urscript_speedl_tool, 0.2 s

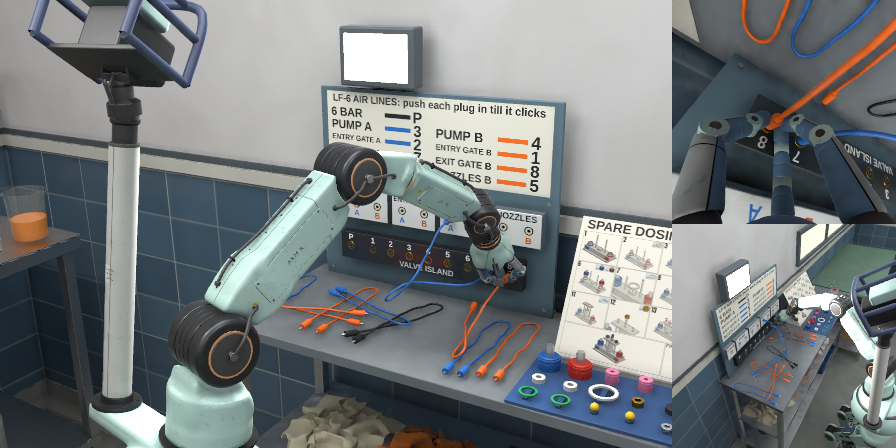R 349 712 1687, 31 79 53, -86 0 51, 6, tips 0 -24 144, 4 -1 146, -5 -1 146. Base. Camera 1677, -1 32 95, 100 3 0

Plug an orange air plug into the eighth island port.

speedl(in_tool([0.000, 0.000, 0.000, 0.00, 0.00, 0.00]), a=5)
rq_move(183)
set_thumb([0.000, 0.000, 0.000])
set_index([0.000, 0.000, 0.000])
set_middle([0.000, 0.000, 0.000])
set_base([0.000, 0.000, 0.00])
